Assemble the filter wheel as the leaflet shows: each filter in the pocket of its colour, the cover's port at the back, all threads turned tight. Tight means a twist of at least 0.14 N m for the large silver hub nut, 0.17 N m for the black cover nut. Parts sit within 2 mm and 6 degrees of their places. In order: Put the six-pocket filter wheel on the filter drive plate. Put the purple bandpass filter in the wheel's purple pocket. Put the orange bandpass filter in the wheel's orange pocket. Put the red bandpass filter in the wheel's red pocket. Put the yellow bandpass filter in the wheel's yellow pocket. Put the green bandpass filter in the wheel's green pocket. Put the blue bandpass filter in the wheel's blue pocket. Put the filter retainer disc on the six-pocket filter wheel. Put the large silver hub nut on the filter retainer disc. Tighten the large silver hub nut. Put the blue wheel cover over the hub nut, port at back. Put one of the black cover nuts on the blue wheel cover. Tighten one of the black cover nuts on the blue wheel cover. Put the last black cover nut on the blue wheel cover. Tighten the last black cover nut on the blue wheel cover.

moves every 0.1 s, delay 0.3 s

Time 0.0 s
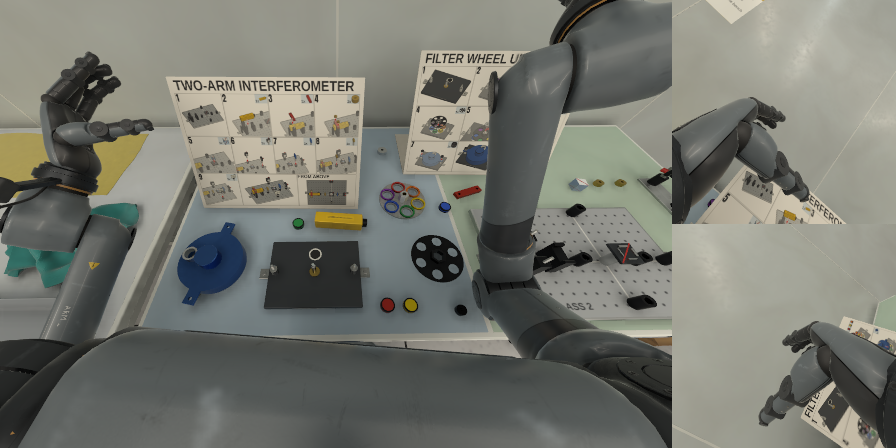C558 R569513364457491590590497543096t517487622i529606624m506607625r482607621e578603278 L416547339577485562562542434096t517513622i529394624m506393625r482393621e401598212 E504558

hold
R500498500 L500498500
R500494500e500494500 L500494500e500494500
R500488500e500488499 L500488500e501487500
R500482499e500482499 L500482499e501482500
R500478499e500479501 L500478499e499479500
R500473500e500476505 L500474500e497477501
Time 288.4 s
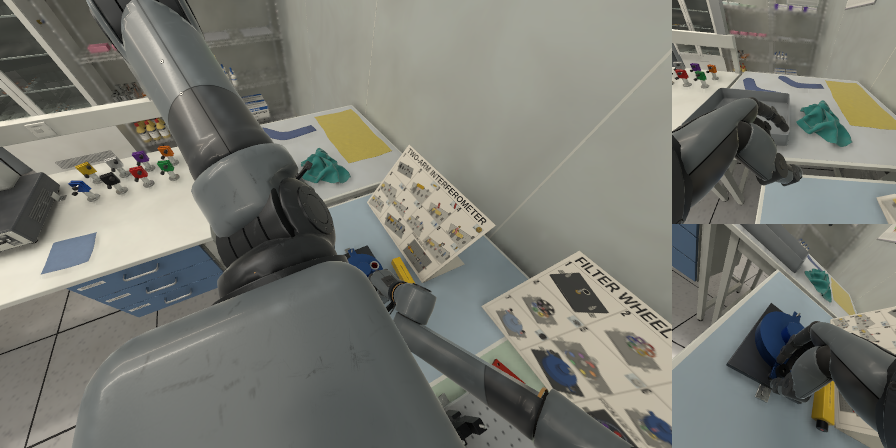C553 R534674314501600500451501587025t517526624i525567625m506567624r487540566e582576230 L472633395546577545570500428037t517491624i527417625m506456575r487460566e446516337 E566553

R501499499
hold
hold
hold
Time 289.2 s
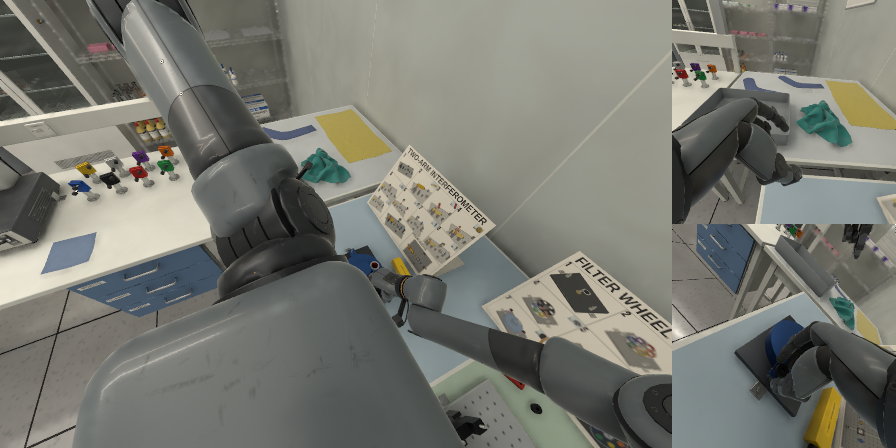C553 R535674314500600500435500576025t517526624i525567625m506567624r487540567e578563240 L472633395546577545570500428037t517491624i527417625m506456575r487460566e446516337 E566553

hold
hold
hold
hold
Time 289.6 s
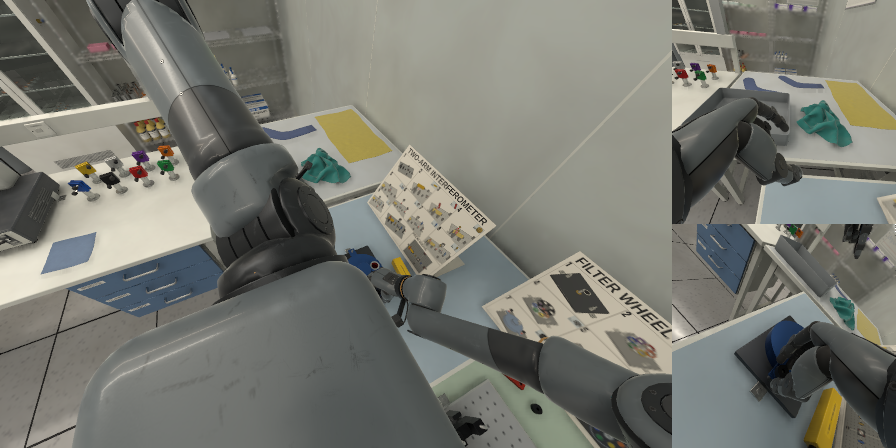C553 R534674315500600500435500576025t517526624i525567625m506567624r487540567e577563240 L472633395546577545570500428037t517491624i527417625m506456575r487460566e446516337 E566553

R500500500
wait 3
R500500500500501500500t500503500i500496500m500498500
R500500501500503500500t500505500i499494500m500495500
R500500500500503500500t500505500i499494500e503506496
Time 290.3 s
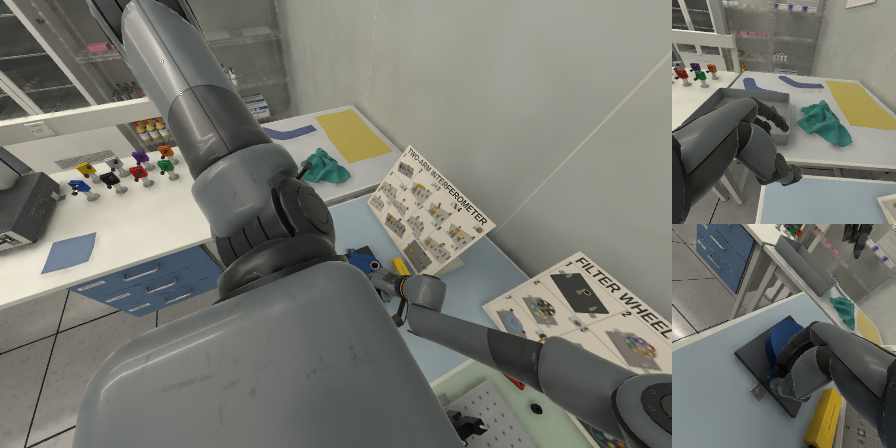C553 R534674315500600500436500576025t517526624i525567625m506567624r487540567e577563240 L472633395546577545570500428037t517491624i527417625m506456575r487460566e446516337 E566553

R500499500500503500500t500505500i500496500m500495500e502504497
R500500500500504500500t500505499i500497499m500499500e502504497
R500500500500504500500t501513496i499493497m500496498r500500497e502504497
R500500500500503500500t502515495i499492497m500496497e503504496
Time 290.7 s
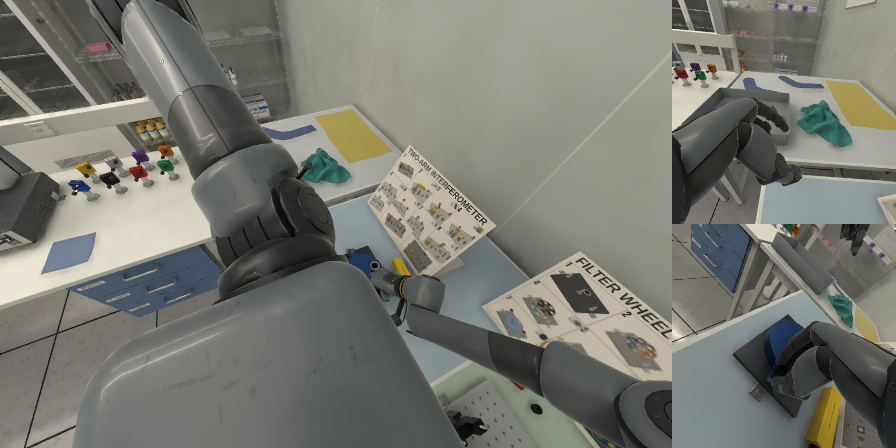C553 R534674315500600500438500578017t517530624i525563625m506563624r487540567e578565239 L472633395546577545570500428037t517491624i527417625m506456575r487460566e446516337 E566553

R500500500501506500500t502512496i499493498r500500497e505509492
R499500501500523500500t502514496i499491498m500494498r500500497
R499500501500540500500r500500497
R500499501500548500500t502517495r500500497
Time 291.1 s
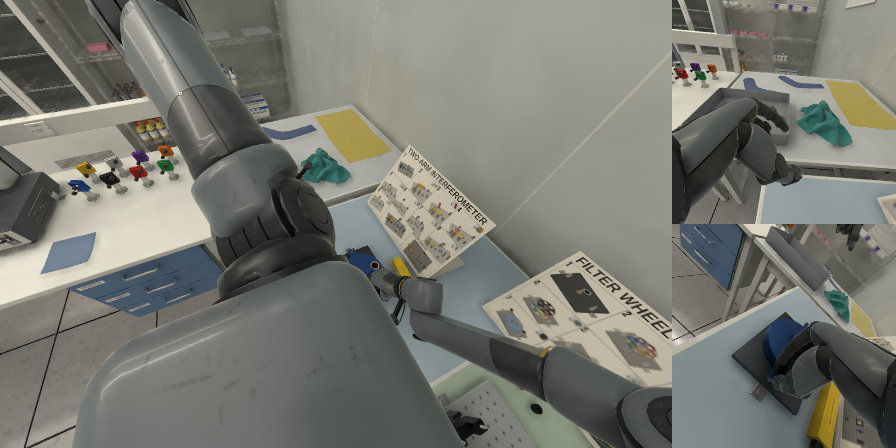C553 R534674315500600500443501582013t517532623i525561624m506562624r487540564e580567236 L472632395546577545570500428037t517491624i527417625m506456575r487460566e446515336 E566553

R500499501500551500500t502518494i499491497r500500497
R500500501500552500500m500494498e470542488
R500500502499552499500t502515495i499492497m500495498r500501497
R501500502499552499500t502513496
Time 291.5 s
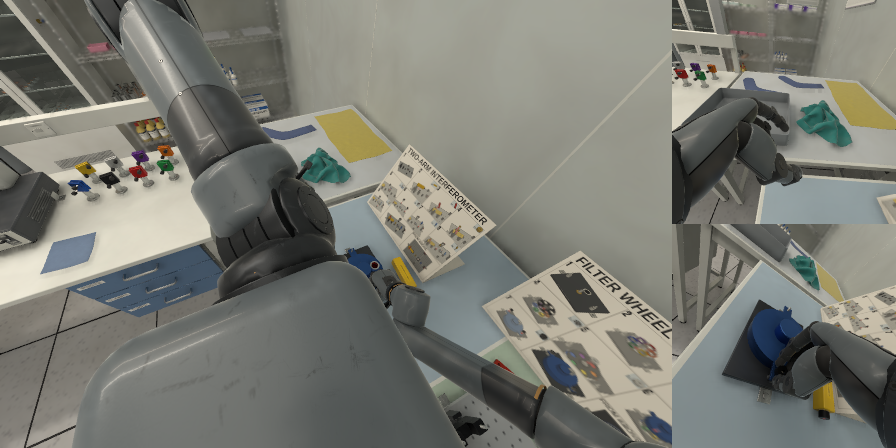C553 R534673315500600500499500600013t517532623i525561625m506561624r487540561e578590222 L472632395546577545570500428037t517491624i527417625m506456575r487460566e446515337 E566553

R501499501499548499500i499493498m500497499e456520512
R500499500499529499500t502513496i500494498r500501499
R500499500500510499500
Rt502511497i500494498m500497499r500502499
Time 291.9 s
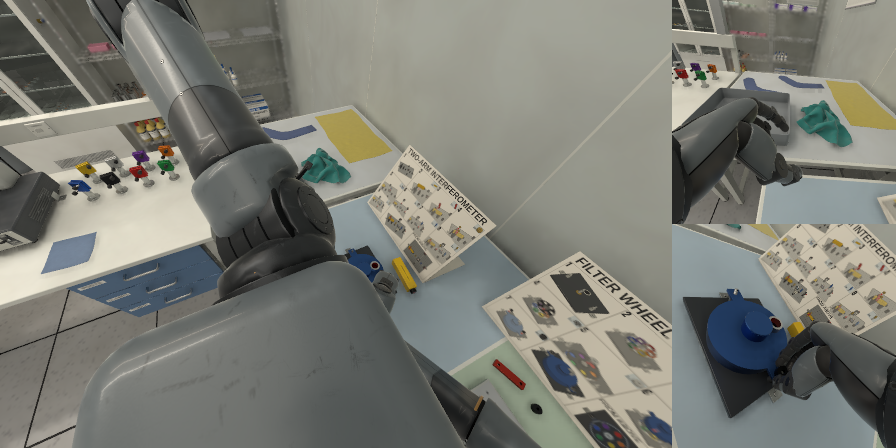C553 R534674316499600500569501572013t517531623i525560625m506560624r487541557e561602224 L472633395546577545570500428037t517491624i527417625m506456575r487460566e447516337 E566553

R500499500500500500500t502510498i500495499m500498499
Rt502512497i500494498m500497499
Re504494505
Re508489509
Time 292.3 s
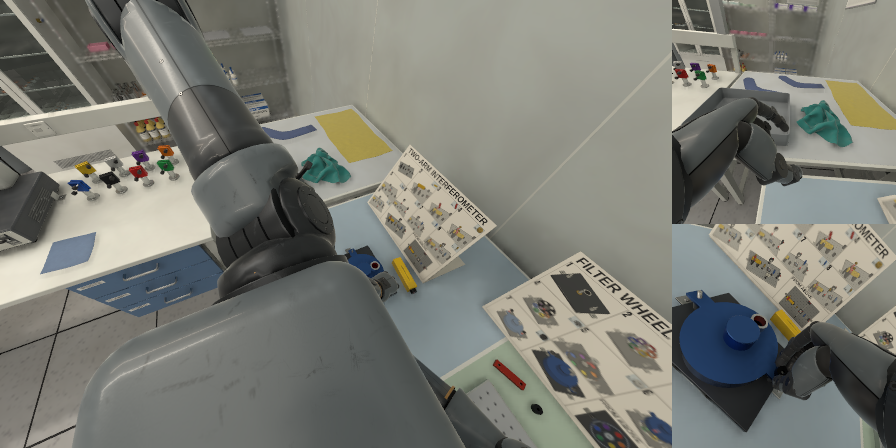C553 R534674316500600500581500559013t517531623i525560625m506561624r486543556e558603225 L472633395546577545570500428037t517491624i527417625m506456575r487460566e446516337 E566553

Rt501510497i500495498m500498499e508488510
R500500500500501500500t501504499i500498499m500499499
R500500500500502500500t500499500i500501500m500501500
R500499500500502500500i500501500
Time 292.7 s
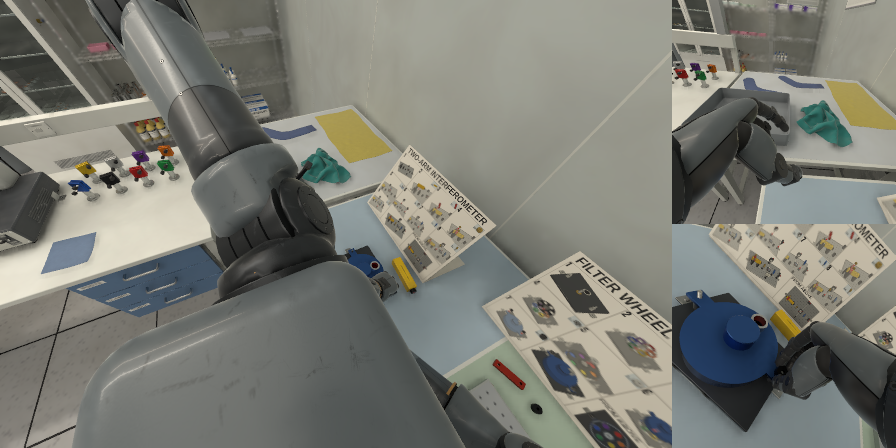C553 R534674316500600500581500559013t517531624i525560625m506561624r486543556e561599227 L472633395546577545570500428037t517491624i527417625m506456575r487460566e447516337 E566553

Rt500499500i500502500m500502500
R500500500500499500500t500498500i500502500m500503500e498504496
R501500499500496500500t500496500i500505500m500505500e500506494
R501500499500479500500t501496499i500505500r500499505e518497491
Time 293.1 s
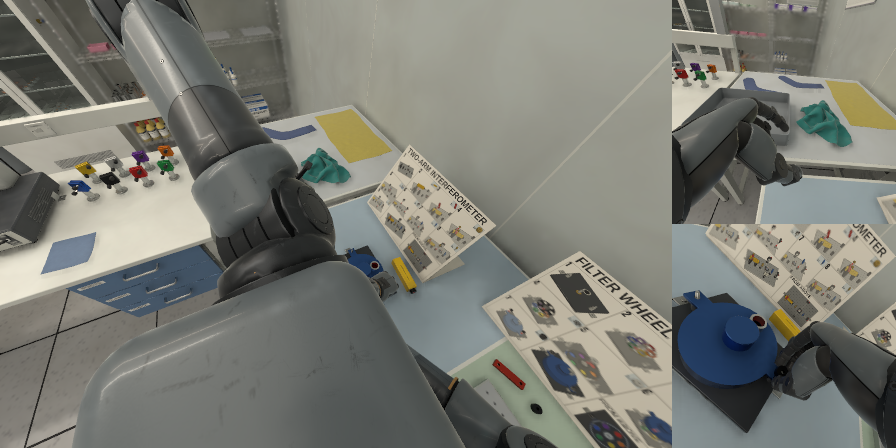C553 R534674316500600500582500557017t516529624i525562625m506562624r486543556e560599228 L472633395546577545570500428037t517491624i527417625m506456575r487460566e446516337 E566553

R500500499500458500500t500498500
R500500498500446501500r500499505e545473490
R501500498500443501500t500501500r500499505
R501500498501444501500r500499505e534459505
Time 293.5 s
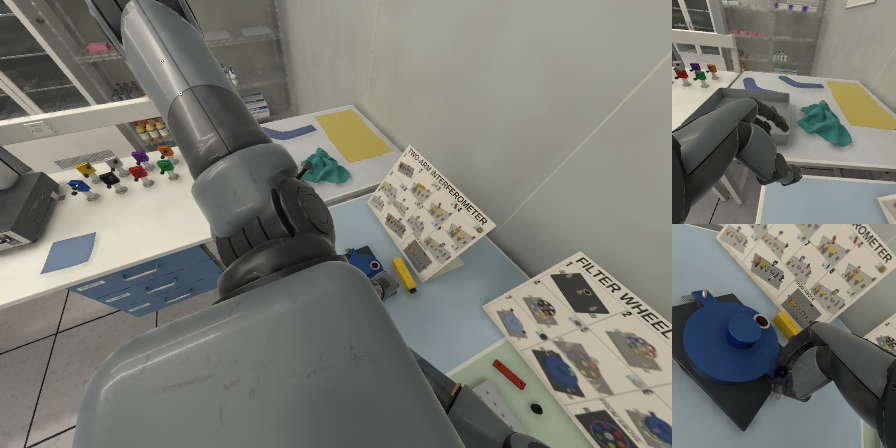C553 R534674316500600500567500574025t517525623i525567625m506567624r487542559e568597224 L472633395546577545570500428037t517491624i527417625m506456575r487460566e447516337 E566553

R499500499501444501500r500499504
R499500499500444501500
R500499499500447501500r500499501
R503498500500465501500
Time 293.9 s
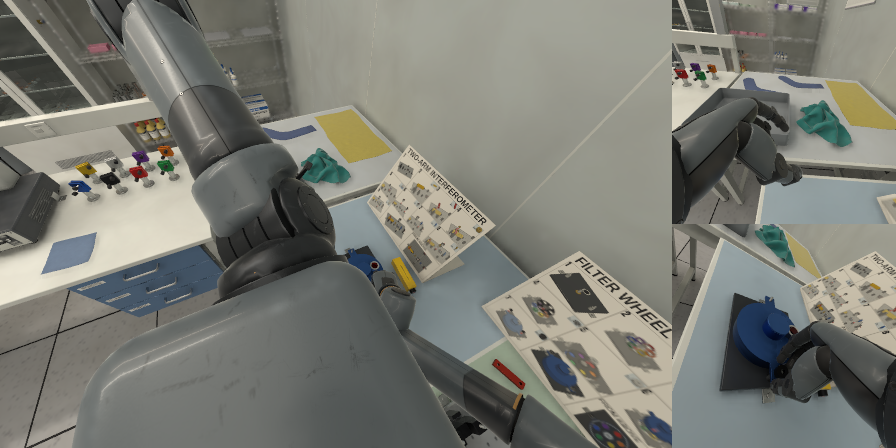C553 R534674315501600500489500599025t517526623i525568625m506567624r487541565e581580227 L472633395546577545570500428037t517491624i527417625m506456575r487460566e446516337 E566553

hold
hold
hold
R501499499
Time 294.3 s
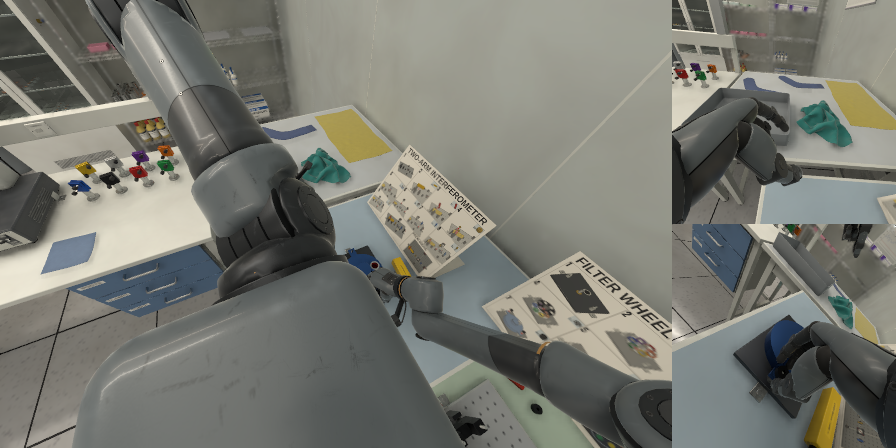C553 R535674314501600500433500574025t517526623i525568625m506567624r487540566e577563240 L472633395546577545570500428037t517491624i527417625m506456575r487460566e447516336 E566553

R500499500500499500500
R500500501500500500500t500504500i500496500m500496500
R500500501500502500500i500495500
R500500500500503500500t500504500i500495500m500496500
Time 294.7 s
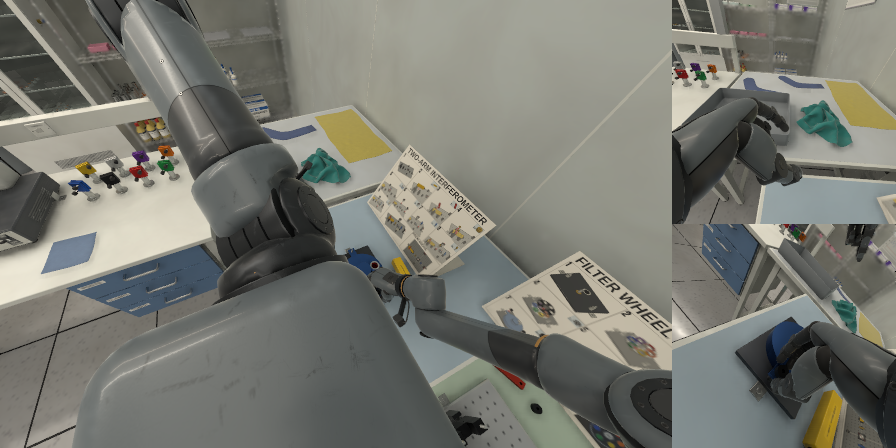C553 R534674315500600500433500574025t517526623i525568625m506567624r487540566e576563241 L472632395546577545570500428037t517491624i527417625m506456575r487460566e446516337 E566553

R500500499500503500500t500504500i500495500m500496500
R500500499500503500500t500503499i500498499m500499499
R500500500500504500500t501512497i500494498m500495498r500500498
R500500500500504500500t502518494i499491497m500492497r500500497
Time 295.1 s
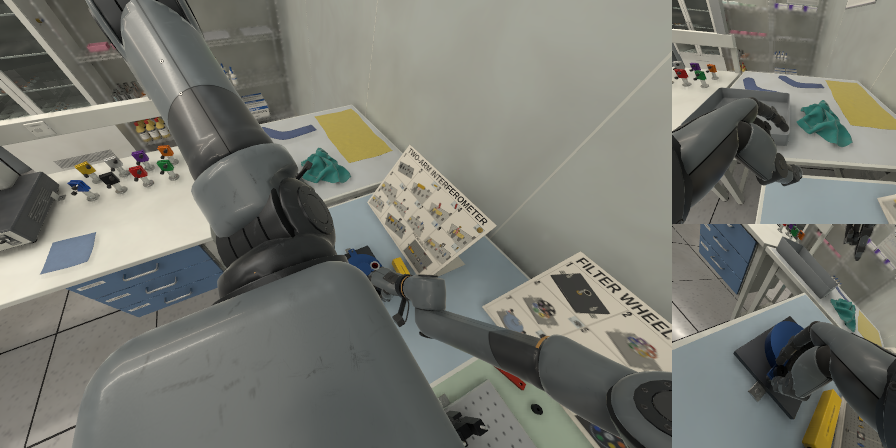C553 R535674315500600500435500576018t517529623i525564625m506564624r487540566e577563240 L472633395546577545570500428037t517491624i527417625m506456575r487460566e446516336 E566553

R500499500500503500500i499491497m500492497
R499500501500510500500t503518494i499490497m500492497r500500497
R498500501500527500500r500500497
R499499501500541500500t503519493e508558456
